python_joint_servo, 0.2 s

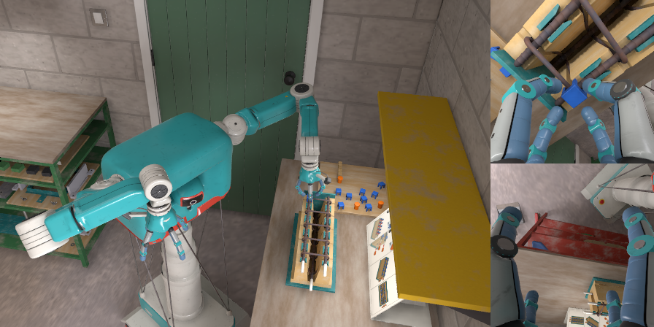R joints 114 83 -69 119 -52 103 157, 322 -267 369, 0 1 -100, 0 100 1, 126, tips 0 -73 123, 72 0 123, 0 72 123, -72 0 123. L joints 65 94 -58 130 -88 81 0, 368 366 159, 12 3 -99, 59 -80 5, 35, tips 0 24 123, 24 0 123, 0 -24 123, -24 0 123. Torso joints 392. Base. Camera 1027 -716 1287, -53 58 -62, 73 69 1
right.servo_j([1.981, 1.441, -1.204, 2.076, -0.900, 1.800, 2.740])
right.gripper.move(0.126)
right.move_thumb(0.000, -0.073, 0.123)
right.move_index(0.072, 0.000, 0.123)
right.move_middle(0.000, 0.072, 0.123)
right.move_ring(-0.072, 0.000, 0.123)
left.servo_j([1.131, 1.635, -1.017, 2.274, -1.535, 1.411, 0.007])
left.gripper.move(0.035)
left.move_thumb(0.000, 0.024, 0.123)
left.move_index(0.024, 0.000, 0.123)
left.move_middle(0.000, -0.024, 0.123)
left.move_ring(-0.024, 0.000, 0.123)
torso.move(0.392)
base.move(0.000, 0.000, 0.000)

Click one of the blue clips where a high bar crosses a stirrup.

left.servo_j([1.152, 1.592, -1.017, 2.189, -1.440, 1.480, -0.073])
left.move_ring(-0.025, 0.000, 0.123)
base.move(0.000, 0.000, -0.001)
